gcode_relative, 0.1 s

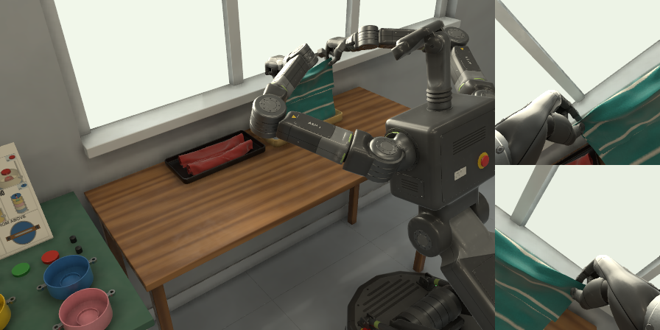R 658 -124 248, 41 0 -91, 91 0 41, 0, tips 15 41 123, 16 55 124, 7 45 63, -11 43 56, -22 42 51. L 658 133 249, 40 0 -92, -92 0 -40, 0, tips 16 -40 123, 16 -55 124, 7 -45 63, -10 -43 56, -22 -42 51. Base. Camera -628 1077 937, 71 -44 -55, -56 -83 -6

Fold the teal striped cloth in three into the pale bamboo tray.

T1 G91 G1 X3.5 Y-0.8 Z-3.5 A0.0 B0.0 C0.0 S0.1
T2 G91 G1 X3.5 Y-0.3 Z-3.9 A0.0 B0.0 C0.0 S0.1
